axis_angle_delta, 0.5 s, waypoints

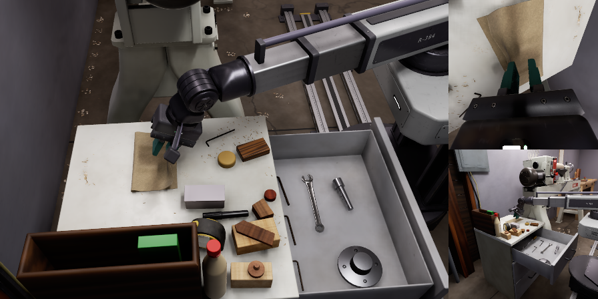R 710 211 670, 46 1 -89, 89 1 46, 20. Base. Camera 620 808 1383, -5 -63 -77, -100 7 0

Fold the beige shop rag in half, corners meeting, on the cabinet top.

position: 5.6 0.0 -1.8; rotation: 0.00 1.00 -0.06 19.1; gripper: 0.2
base: 0.0 0.0 0.0
